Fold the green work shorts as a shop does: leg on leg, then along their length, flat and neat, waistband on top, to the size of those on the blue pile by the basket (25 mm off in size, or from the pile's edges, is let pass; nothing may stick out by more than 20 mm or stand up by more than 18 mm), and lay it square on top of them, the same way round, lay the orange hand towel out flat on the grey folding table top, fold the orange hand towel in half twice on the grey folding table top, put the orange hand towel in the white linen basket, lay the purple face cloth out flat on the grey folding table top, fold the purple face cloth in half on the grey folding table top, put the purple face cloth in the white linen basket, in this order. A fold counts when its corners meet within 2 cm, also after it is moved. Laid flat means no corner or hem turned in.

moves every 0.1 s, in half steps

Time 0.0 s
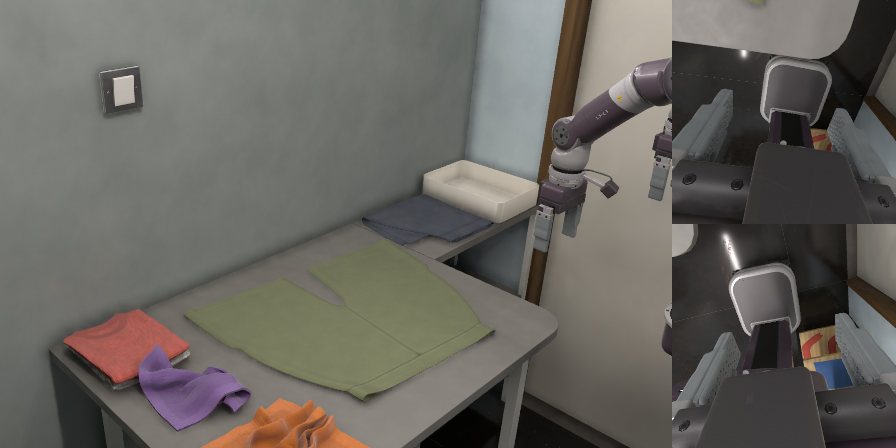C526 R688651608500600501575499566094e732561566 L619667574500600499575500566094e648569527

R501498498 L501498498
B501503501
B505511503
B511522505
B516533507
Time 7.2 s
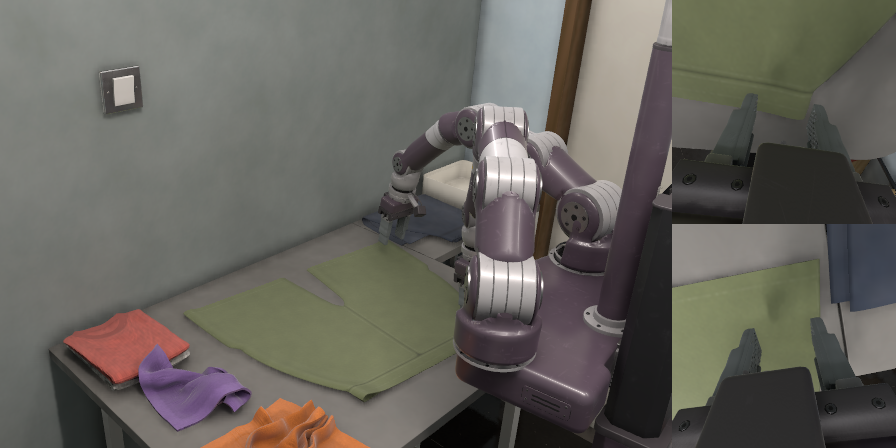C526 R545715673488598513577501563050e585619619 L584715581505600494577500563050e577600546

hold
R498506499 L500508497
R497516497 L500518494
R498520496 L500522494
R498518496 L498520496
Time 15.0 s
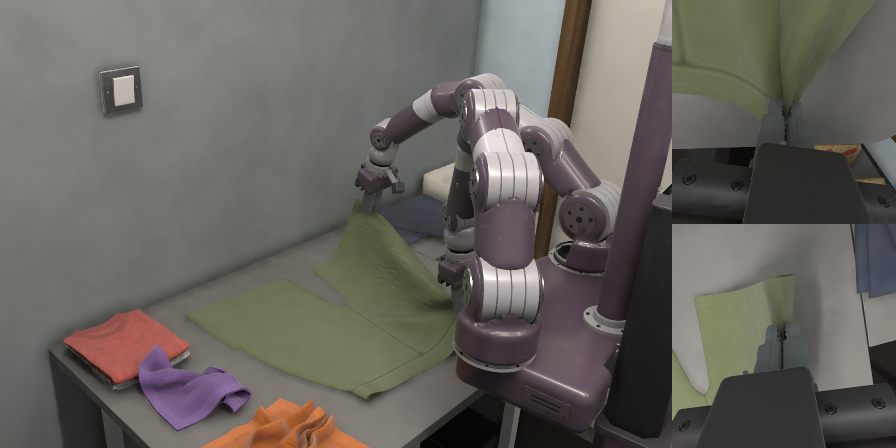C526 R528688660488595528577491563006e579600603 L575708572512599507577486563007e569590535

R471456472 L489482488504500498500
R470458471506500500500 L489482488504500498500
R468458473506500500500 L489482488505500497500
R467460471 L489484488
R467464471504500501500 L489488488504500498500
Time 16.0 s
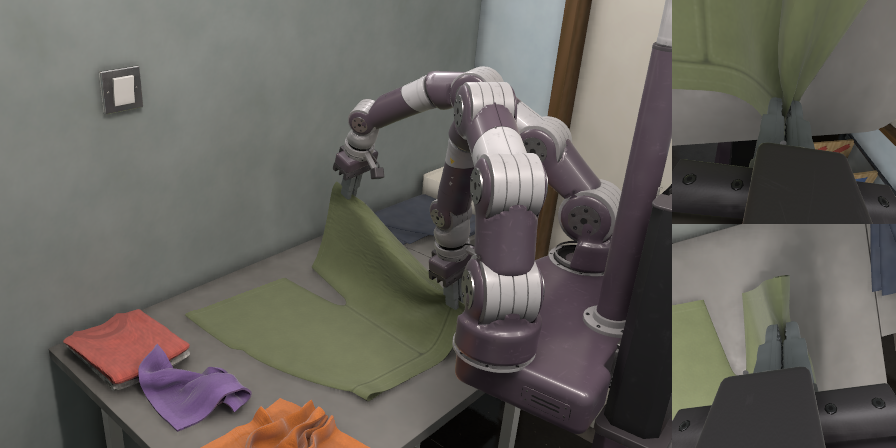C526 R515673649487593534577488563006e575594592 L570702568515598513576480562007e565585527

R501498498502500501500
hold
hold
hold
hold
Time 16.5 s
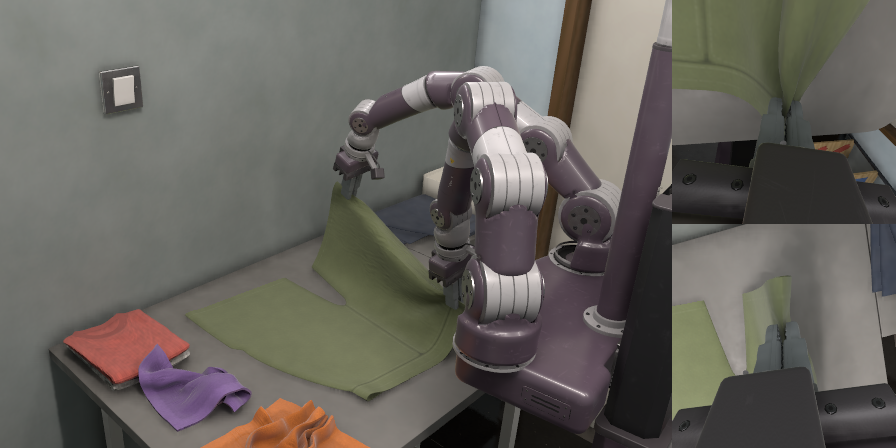C526 R515673649487593534577488563006e575594592 L570702568515598513576480562007e565585527

hold
L503500497
hold
hold
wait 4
B500502500
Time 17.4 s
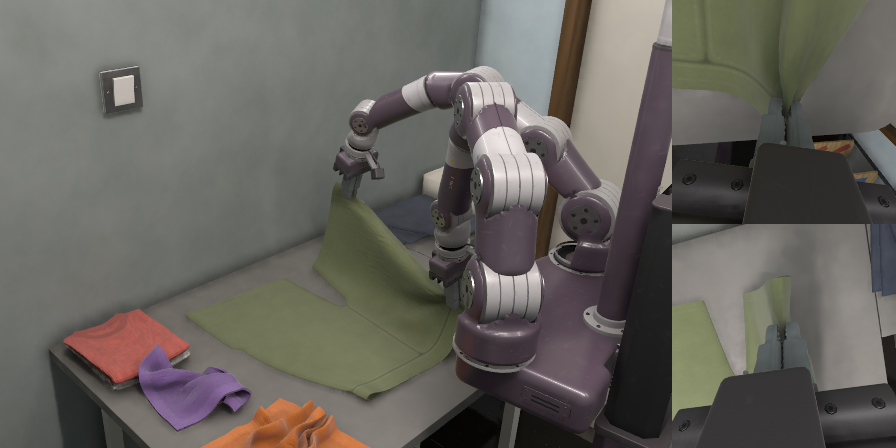C526 R515673649487593534577488563006e575594592 L570702568515598513576480562007e565585527

B502510500
R500496497 B504524500
R494496495501500498500 L495498493501500498500 B507539500
B509550500
B510556500
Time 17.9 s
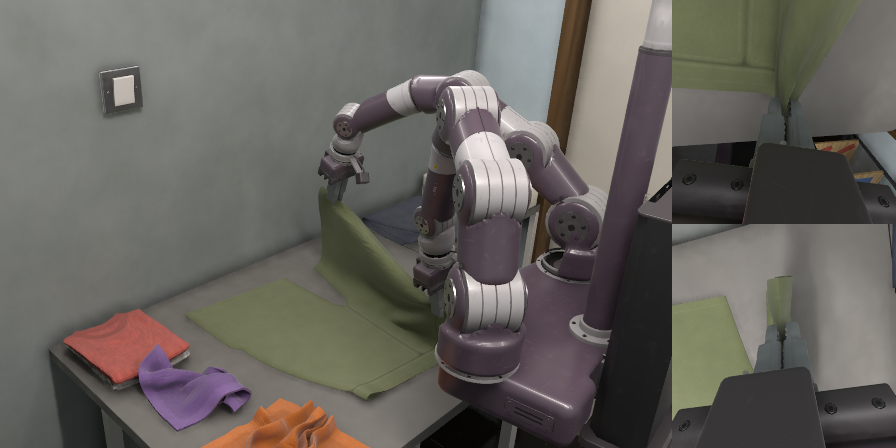C526 R503673639487593534577488563006e563594582 L559702558515598513576480562007e553585517

B510558500
B509555500
B508547500
B506535500
B504521500
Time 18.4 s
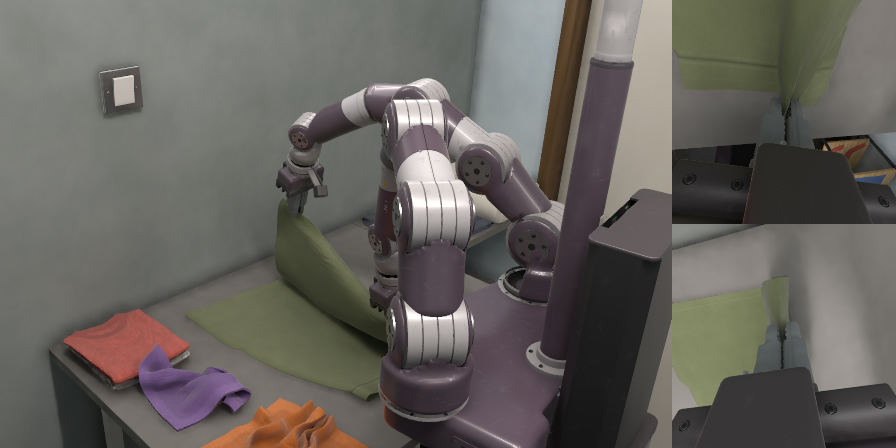C526 R482673620487593534577487563006e543594564 L538702539516598513576479562007e533585499

R507498504
hold
hold
hold
hold
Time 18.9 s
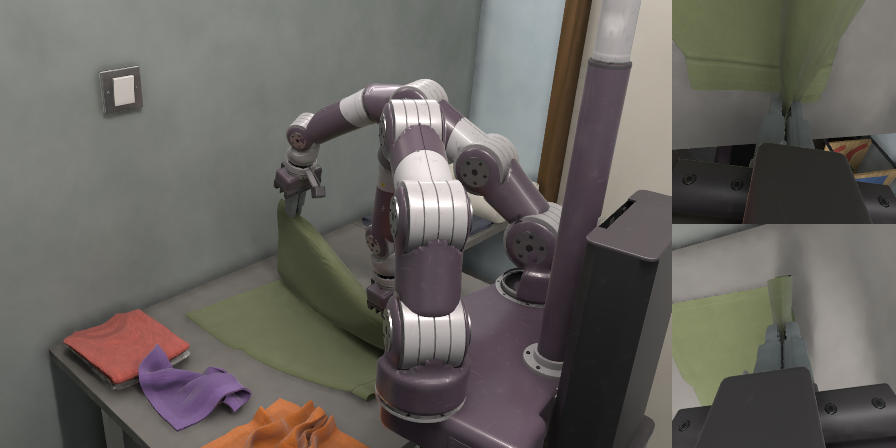C526 R482673620487593534577488563006e542594563 L538702539515598513576480562007e532585498

L498498496
hold
hold
hold
hold
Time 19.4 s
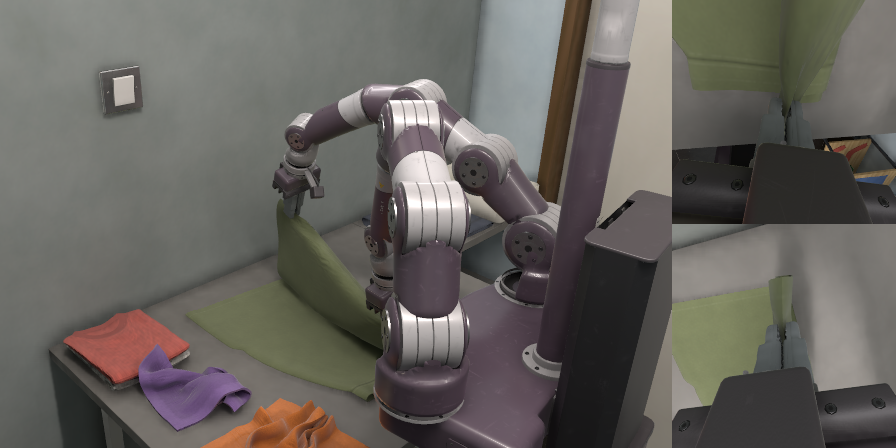C526 R481673620487593534577488563006e542594563 L537702539516598513576480562007e532585498

L501498498 B500501500
L506498502 B500503500
L510498506 B501506500
L513498509 B502508500
L516498512 B502511500
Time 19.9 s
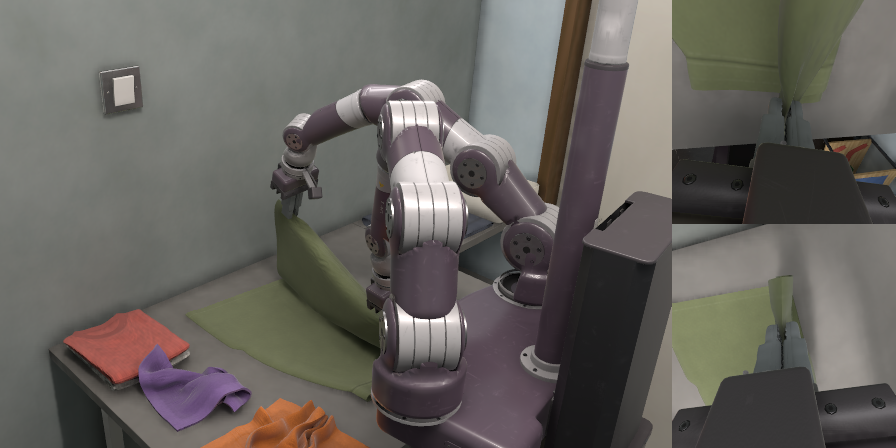C526 R480673618487593534577488563006e540594562 L538702539515598513576480562007e531585498

L519498514 B502513500
L522498514 B502514500
L522498514 B503514500
L523498517 B503514500
L523498517 B502514500
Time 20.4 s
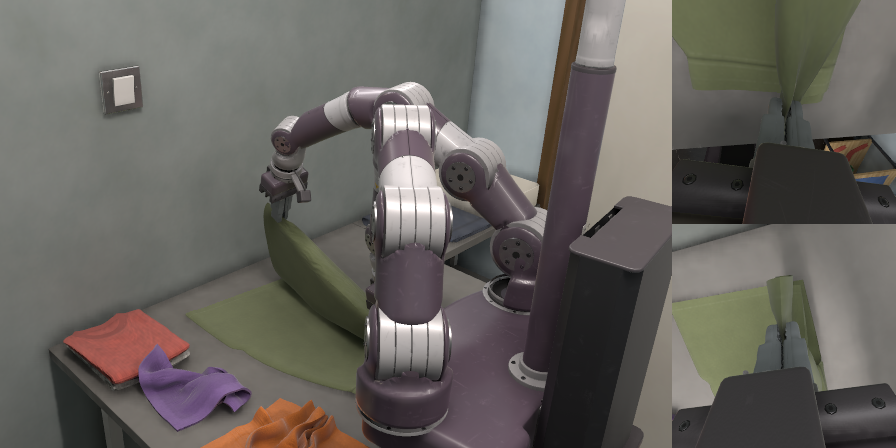C526 R474673613487593534577488563006e535594557 L537702539515598513576480562007e529586496

L519498514 B502513500
L518498510 B502511500
L513498509 B501508500
L510498506 B501505500
hold
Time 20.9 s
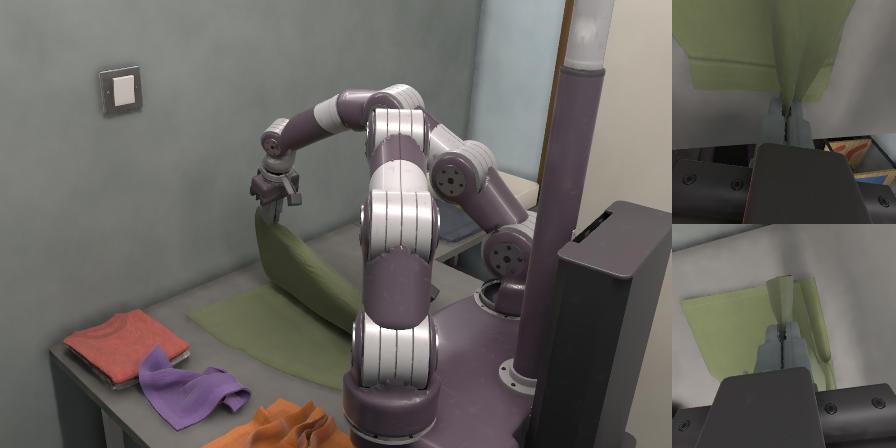C526 R470673610487593534577488563006e531594553 L537702539515598513576480562007e527587494

hold
hold
hold
hold
hold
hold
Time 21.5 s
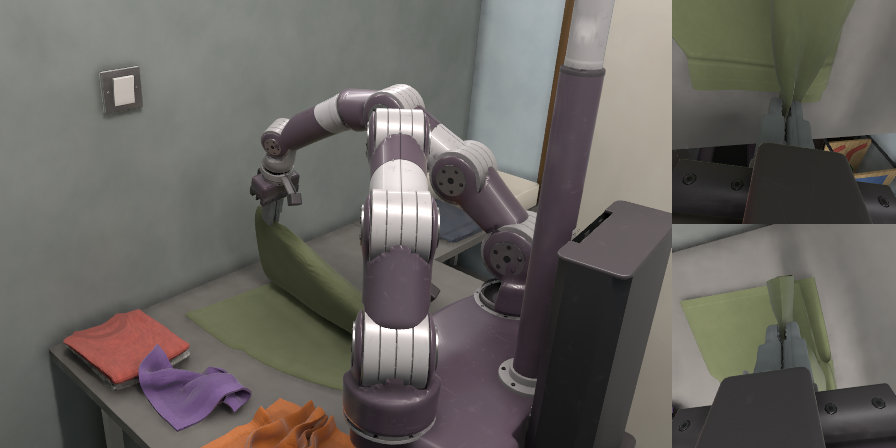C526 R470673610487593534577488563006e531594553 L537702539515598513576480562007e527587494

hold
hold
R495504493 L498500496501500498500
R488510487503500500500 L497504495504500495500
R479518482504500498500 L494508495504500493500
R474526478507498498500 L491512492504500490500
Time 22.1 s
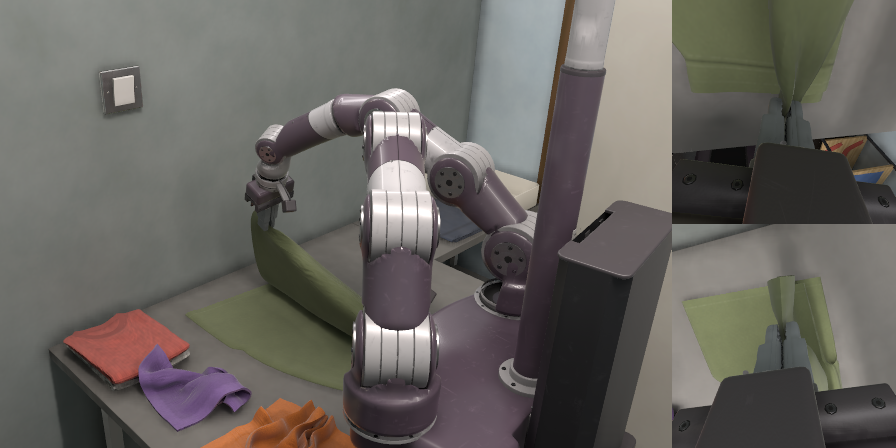C526 R467676608488593536577486562006e529596552 L536704538519597515575476561007e526588493

R471534475507498498500 L491514492506502487500
R468536473507500498500 L491516492509502487500
R470538474507500498500 L491516492508500488500
R471538475507498498500 L491516492508500488500
R471540478507498498500 L492518493509502487500
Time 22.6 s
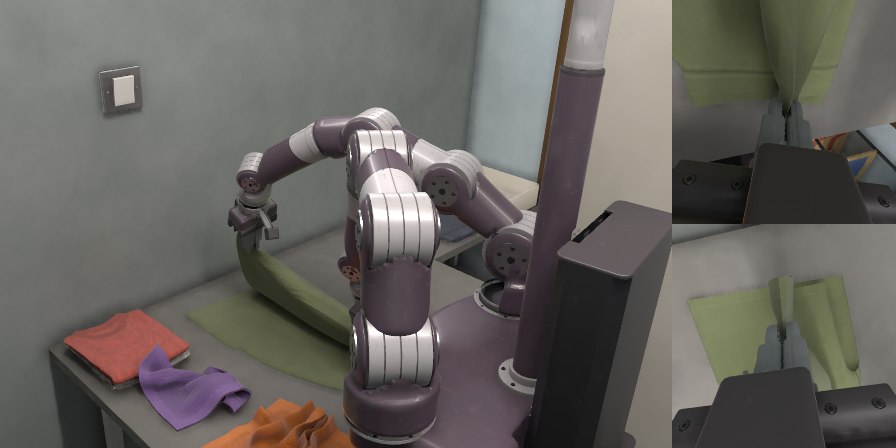C526 R459687601490590541576480562006e521604549 L534709537531593521572463559007e520594490

R476542479507498498500 L494518492509502487500
R477544480505498497500 L492518493508500488500
R479544482504500498500 L494518495509500489500
R480544483504500498500 L495518496510500488500
R482546484505500497500 L497518495509502487500
